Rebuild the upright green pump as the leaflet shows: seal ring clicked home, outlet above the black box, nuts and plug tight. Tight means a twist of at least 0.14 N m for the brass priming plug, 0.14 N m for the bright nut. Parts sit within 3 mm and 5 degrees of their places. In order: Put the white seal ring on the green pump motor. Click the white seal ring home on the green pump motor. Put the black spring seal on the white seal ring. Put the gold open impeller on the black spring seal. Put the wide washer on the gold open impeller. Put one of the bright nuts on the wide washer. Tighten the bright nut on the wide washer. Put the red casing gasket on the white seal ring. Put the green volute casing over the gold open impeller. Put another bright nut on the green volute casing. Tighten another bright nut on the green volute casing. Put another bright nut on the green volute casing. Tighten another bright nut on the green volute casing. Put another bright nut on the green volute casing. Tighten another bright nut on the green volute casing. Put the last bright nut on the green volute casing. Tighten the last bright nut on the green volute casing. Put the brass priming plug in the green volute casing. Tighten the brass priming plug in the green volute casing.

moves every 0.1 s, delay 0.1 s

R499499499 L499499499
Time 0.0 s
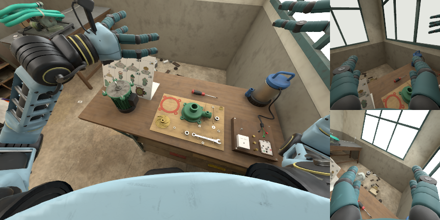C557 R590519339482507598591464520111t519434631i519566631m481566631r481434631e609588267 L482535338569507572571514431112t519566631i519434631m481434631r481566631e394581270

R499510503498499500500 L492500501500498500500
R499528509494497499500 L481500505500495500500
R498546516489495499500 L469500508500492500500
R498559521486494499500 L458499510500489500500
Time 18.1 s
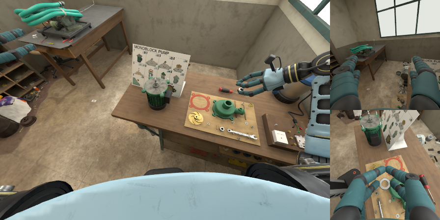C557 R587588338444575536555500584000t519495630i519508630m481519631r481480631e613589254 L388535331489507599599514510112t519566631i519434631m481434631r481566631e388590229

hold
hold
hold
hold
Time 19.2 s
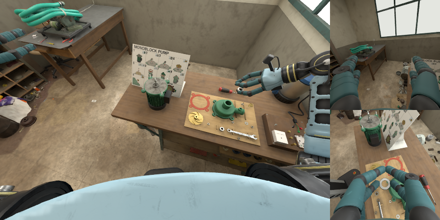C557 R585588339445575537555500583000t519495630i519508631m481519631r481480631e613589254 L388535332489507599599514510112t519566631i519434631m481434631r481566631e388590229

R439505520500505500500i500497498e490504520
R434505521500506500500t500502499e487505526
R432505521500506500500e483506530
R431504522501506500500e478507534
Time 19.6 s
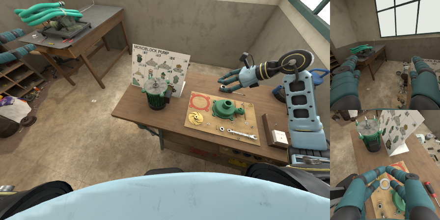C557 R567591346448576539560500580000t519495630i519508630m481519631r481480631e611589260 L388535332489507599599514510112t519566631i519434631m481434631r481566631e388590229

R430503522501506500500e473507536
R430502522501507501500e468507538
R430502522501507501500e464507538
R430502522501507501500e460506538
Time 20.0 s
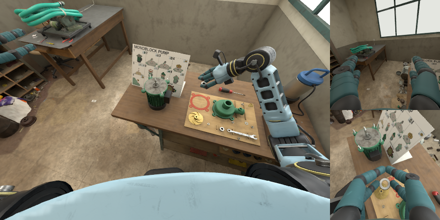C557 R543592354451576543566500575000t519495630i519508630m481519631r481480631e601592274 L388535331489507599599514510112t519566631i519434631m481434631r481566631e388590229

R430502522501506500500e456504537
R431502522501506500500e453502534
R431503522502506500500e450500532
R431503522502507501500e449498529
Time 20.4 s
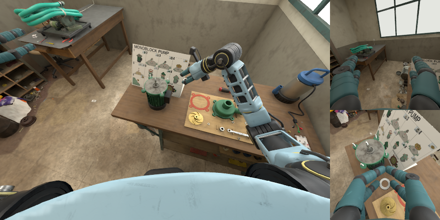C557 R522594362454576546571500570000t519495630i519508630m481519631r481480631e587593286 L388535331489507599599514510112t519566631i519434631m481434631r481566631e388590229

R431504522502507501500e448495526
R434504521501506501500e448492523
R439504519501506501500e451491519
R447504516501505500500e456490515
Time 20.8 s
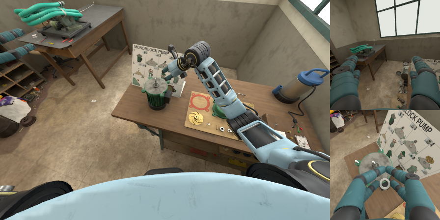C557 R503595369457576549575500566000t519495630i519508630m481519631r481480631e575591292 L388535331489507599599514510112t519566631i519434631m481434631r481566631e388590229

R455503513502504500500
R465502510502503500500
R474501507502503501500e482490508
R485500504501502501500
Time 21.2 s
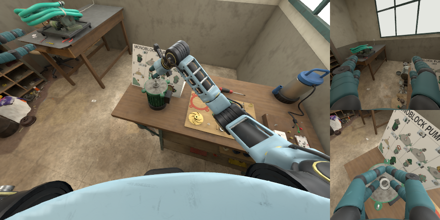C557 R488597374459575552578500562000t519495630i519508630m481519631r481480631e561588297 L388535331489507599599514510112t519566631i519434631m481434631r481566631e389590229

R493500502
hold
hold
hold
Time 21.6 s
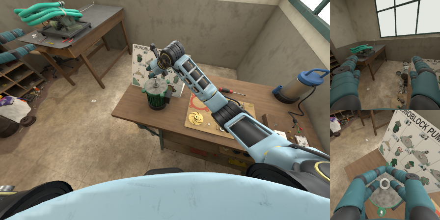C557 R486597374460575552579500561000t519495630i519508630m481519631r481480631e560586298 L388535331489507599599514510112t519566631i519434631m481434631r481566631e388590229

hold
R501499499
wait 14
R503507499
R504516499
R504521499
R503522499
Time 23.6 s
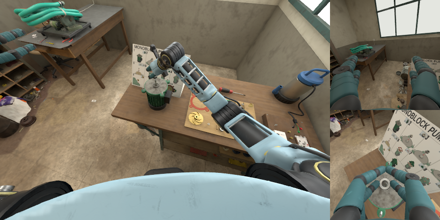C557 R487599375459575552579500561000t519495630i519508630m481519631r481480631e561588297 L388535331489507599599514510112t519566631i519434631m481434631r481566631e389590229

R502518499
R502514499
R501510499
R501507499
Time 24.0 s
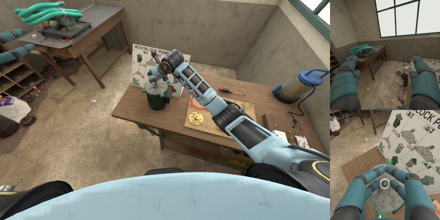C557 R487605375459575552579500561000t519495630i519508630m481519631r481480631e562590296 L388535331489507599599514510112t519566631i519434631m481434631r481566631e388590229

R501505499
R501504499
R501504499
R501504499
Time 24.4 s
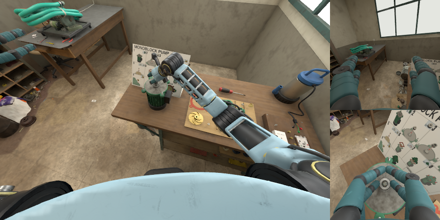C557 R487607375459575552579500561000t519495630i519508630m481519631r481480631e562590295 L388535331489507599599514510112t519566631i519434631m481434631r481566631e388590229

R502503499
hold
hold
R501500499
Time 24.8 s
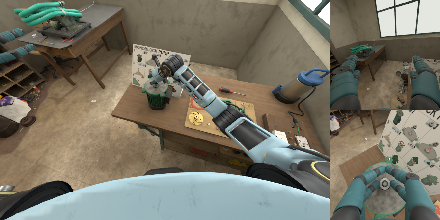C557 R487608375459575552579500561000t519495630i519508630m481519631r481480631e562590295 L388535331489507599599514510112t519566631i519434631m481434631r481566631e388590229

hold
hold
hold
hold
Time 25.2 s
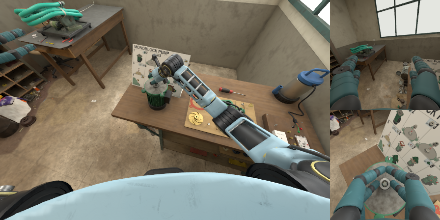C557 R487608375459575552579500561000t519495630i519508630m481519631r481480631e562590295 L388535331489507599599514510112t519566631i519434631m481434631r481566631e388590229

R501503498
R501508498
R501511499
R501511499
